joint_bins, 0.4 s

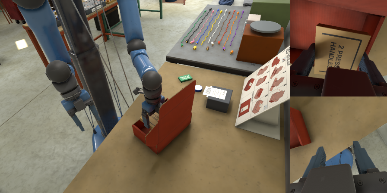R joints 21 -18 142 7 -105 -8, 353 -291 231, 34 0 -94, -16 -99 -6, 60. L joints -34 19 82 0 -100 30, 473 -49 118, 0 -1 -100, -7 -100 1, 89. Torso joints 787. Base. Camera 860 -445 763, -55 50 -67, 73 68 -9

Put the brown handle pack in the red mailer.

128 128 128 128 128 128 163 128 128 121 128 134 128 236 128 128 128 128
